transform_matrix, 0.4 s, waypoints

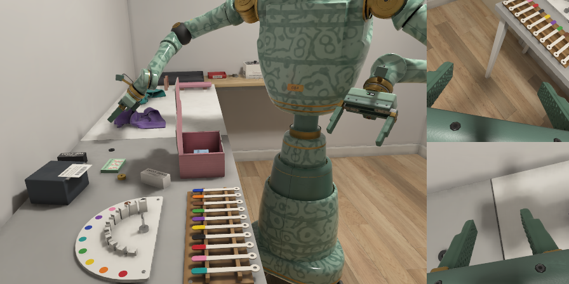R 465 -624 95, 44 -58 -68, -80 -60 1, 57. L 451 268 186, 75 -15 -64, -18 -98 2, 110. Base. Camera 1255 408 468, -76 -53 -37, -56 83 -2
right matrix: 0.416 -0.796 0.439 0.465 -0.541 -0.605 -0.584 -0.624 0.731 0.005 -0.683 0.095; gripper: 0.057
left matrix: 0.636 -0.181 0.750 0.451 -0.103 -0.983 -0.150 0.268 0.765 0.017 -0.644 0.186; gripper: 0.110
base: 0.000 0.000 0.000

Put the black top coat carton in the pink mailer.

right matrix: 0.416 -0.797 0.438 0.465 -0.541 -0.605 -0.585 -0.623 0.731 0.007 -0.683 0.095
left matrix: 0.636 -0.181 0.750 0.452 -0.103 -0.983 -0.150 0.269 0.764 0.018 -0.644 0.185
base: 0.050 0.030 -0.003
